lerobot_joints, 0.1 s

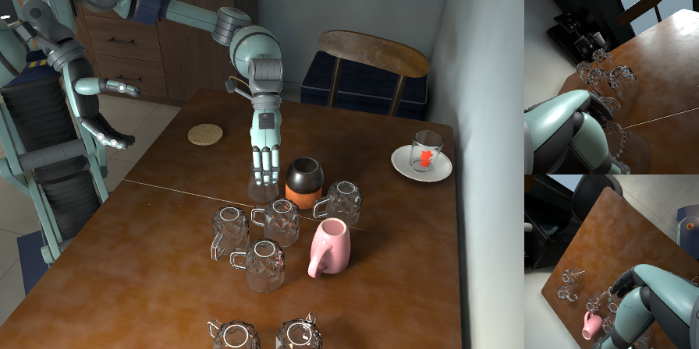R joints 85 6 -73 102 -131 89 34, 556 150 306, 70 68 -23, 8 -39 -92, 82, tips 15 -2 124, 21 95 126, 4 96 125, -13 96 122. L joints 25 66 -22 98 76 -60 -11, 541 420 77, 1 0 -100, -90 44 -1, 75, tips 15 -2 124, 21 -92 125, 4 -92 126, -13 -92 122. Torso joints 334. Camera 1248 49 731, -68 36 -65, 47 88 -1
{"right_j1.pos": 85.5, "right_j2.pos": 5.8, "right_j3.pos": -72.8, "right_j4.pos": 102.5, "right_j5.pos": -130.8, "right_j6.pos": 89.1, "right_j7.pos": 34.0, "right_grip.pos": 86, "right_thumb_x.pos": 15.4, "right_thumb_y.pos": -2.0, "right_thumb_z.pos": 124.5, "right_index_x.pos": 21.1, "right_index_y.pos": 94.9, "right_index_z.pos": 125.6, "right_middle_x.pos": 4.0, "right_middle_y.pos": 95.6, "right_middle_z.pos": 125.2, "right_ring_x.pos": -12.6, "right_ring_y.pos": 96.0, "right_ring_z.pos": 121.8, "left_j1.pos": 24.9, "left_j2.pos": 66.1, "left_j3.pos": -22.2, "left_j4.pos": 97.8, "left_j5.pos": 75.7, "left_j6.pos": -59.6, "left_j7.pos": -11.5, "left_grip.pos": 78, "left_thumb_x.pos": 15.1, "left_thumb_y.pos": -1.9, "left_thumb_z.pos": 123.9, "left_index_x.pos": 20.6, "left_index_y.pos": -92.0, "left_index_z.pos": 125.4, "left_middle_x.pos": 3.8, "left_middle_y.pos": -91.8, "left_middle_z.pos": 125.6, "left_ring_x.pos": -12.7, "left_ring_y.pos": -92.0, "left_ring_z.pos": 121.5, "t1.pos": 333.9}

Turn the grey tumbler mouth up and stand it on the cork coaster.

{"right_j1.pos": 85.5, "right_j2.pos": 5.8, "right_j3.pos": -72.8, "right_j4.pos": 102.5, "right_j5.pos": -130.8, "right_j6.pos": 89.1, "right_j7.pos": 34.0, "right_grip.pos": 86, "right_thumb_x.pos": 15.3, "right_thumb_y.pos": -2.2, "right_thumb_z.pos": 124.4, "right_index_x.pos": 21.1, "right_index_y.pos": 94.8, "right_index_z.pos": 125.6, "right_middle_x.pos": 4.0, "right_middle_y.pos": 95.4, "right_middle_z.pos": 125.2, "right_ring_x.pos": -12.6, "right_ring_y.pos": 95.9, "right_ring_z.pos": 121.9, "left_j1.pos": 24.8, "left_j2.pos": 66.1, "left_j3.pos": -22.1, "left_j4.pos": 97.8, "left_j5.pos": 75.7, "left_j6.pos": -59.5, "left_j7.pos": -11.5, "left_grip.pos": 73, "left_thumb_x.pos": 15.1, "left_thumb_y.pos": -6.9, "left_thumb_z.pos": 124.9, "left_index_x.pos": 20.6, "left_index_y.pos": -89.0, "left_index_z.pos": 125.4, "left_middle_x.pos": 3.8, "left_middle_y.pos": -88.8, "left_middle_z.pos": 125.6, "left_ring_x.pos": -12.7, "left_ring_y.pos": -89.0, "left_ring_z.pos": 121.5, "t1.pos": 333.9}
